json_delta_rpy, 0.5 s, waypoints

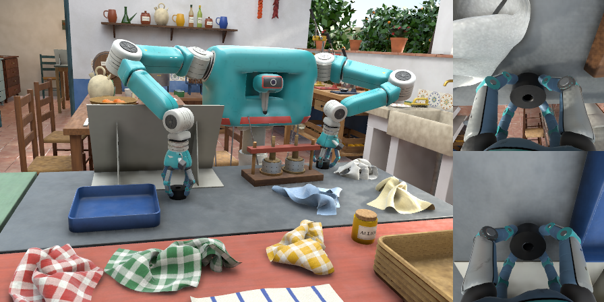R 404 -414 24, -1 0 -100, -76 -65 1, 50, tips 0 -32 123, 31 0 123, 0 31 124, -32 0 124. L 229 206 23, -17 -1 -98, 64 -76 -11, 50, tips 0 30 124, 31 0 123, 0 -33 123, -32 0 124. Base. Camera 1489 -644 452, -91 32 -26, 32 95 4

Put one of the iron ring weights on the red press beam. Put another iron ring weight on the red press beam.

{"right": {"position": {"x": 0.1, "y": 0.1, "z": -0.2}, "grip": 0.25, "thumb": {"thumb_x": 0.0, "thumb_y": 28.7, "thumb_z": -14.2}, "index": {"index_x": -37.3, "index_y": 0.0, "index_z": -20.9}, "middle": {"middle_x": 0.0, "middle_y": -37.6, "middle_z": -22.0}, "ring": {"ring_x": 39.5, "ring_y": 0.0, "ring_z": -21.9}}, "left": {"position": {"x": 0.0, "y": 0.1, "z": -0.1}, "grip": 0.25, "thumb": {"thumb_x": 0.0, "thumb_y": -27.4, "thumb_z": -14.2}, "index": {"index_x": -37.5, "index_y": 0.0, "index_z": -21.2}, "middle": {"middle_x": 0.0, "middle_y": 38.6, "middle_z": -21.1}, "ring": {"ring_x": 38.4, "ring_y": 0.0, "ring_z": -22.3}}, "base": {"forward": 0.3, "left": 0.0, "turn_left": 0.0}}
